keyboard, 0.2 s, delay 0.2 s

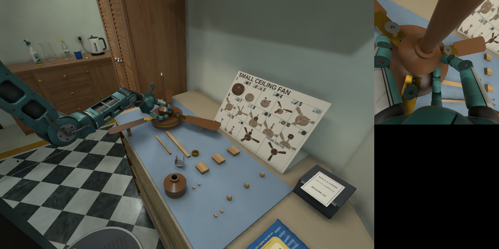R -116 473 773, 71 65 27, 39 -4 -92, 74, tips 0 -101 145, 16 9 155, -15 9 154. Base. Camera 566, -1 58 81, 100 2 0

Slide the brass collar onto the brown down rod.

> a2 r2 s1
